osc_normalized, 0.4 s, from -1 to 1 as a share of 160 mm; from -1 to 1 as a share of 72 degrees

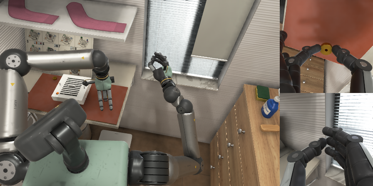R 635 -261 230, 95 30 10, 30 -95 7, 0, tips 0 -8 144, 23 2 146, 0 6 147, -23 2 146. L 493 -8 87, 0 0 -100, 98 18 0, 19, tips 0 20 145, 23 -78 145, 0 -17 146, -23 -84 143. Base. Camera -184 -181 944, 63 -1 -77, 2 -100 2

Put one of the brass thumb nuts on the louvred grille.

[0.000, 0.000, 0.000, 0.000, 0.000, 0.000, 1.00, 0.000, 0.000, 0.000, 0.000, 0.000, 0.000, 0.000, 0.000, 0.000, 0.000, 0.000, 0.000, 0.031, 0.123, 0.095, 0.000, -0.001, 0.459, 0.92, 0.000, 0.000, 0.000, 0.000, 0.000, 0.000, 0.000, 0.000, 0.000, 0.000, 0.000, 0.000, 0.000, 0.000, 0.000]
